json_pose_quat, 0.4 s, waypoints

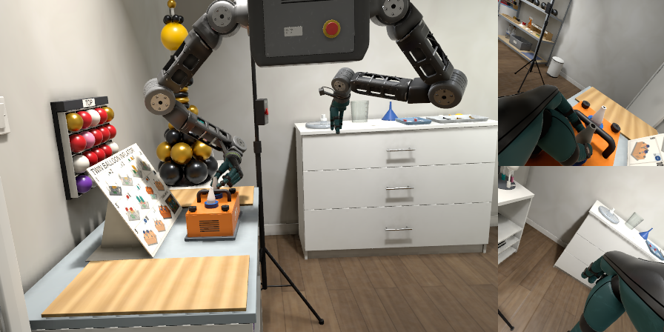R 370 -139 254, 0 0 -100, 100 -1 0, 96, tips 15 -12 123, 21 106 124, 4 106 125, -13 107 122. L 29 308 134, -63 60 -50, 69 73 0, 8, tips 15 -30 124, 15 -62 125, 7 -45 62, -10 -44 55. Base. Camera -1239 100 476, 97 7 -22, 6 -100 -6
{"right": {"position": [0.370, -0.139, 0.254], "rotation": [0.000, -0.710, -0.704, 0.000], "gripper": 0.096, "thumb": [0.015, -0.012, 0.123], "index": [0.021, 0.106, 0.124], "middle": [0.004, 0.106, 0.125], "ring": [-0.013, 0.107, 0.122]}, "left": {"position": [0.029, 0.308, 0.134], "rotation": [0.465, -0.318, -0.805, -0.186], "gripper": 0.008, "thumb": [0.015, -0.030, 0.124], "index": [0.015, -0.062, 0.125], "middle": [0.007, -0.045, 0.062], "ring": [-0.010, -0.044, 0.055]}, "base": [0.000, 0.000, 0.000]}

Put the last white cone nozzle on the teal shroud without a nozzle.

{"left": {"position": [0.029, 0.308, 0.130], "rotation": [0.461, -0.323, -0.805, -0.186], "gripper": 0.000, "thumb": [0.016, -0.041, 0.121], "index": [0.017, -0.051, 0.122], "middle": [0.006, -0.044, 0.063]}}
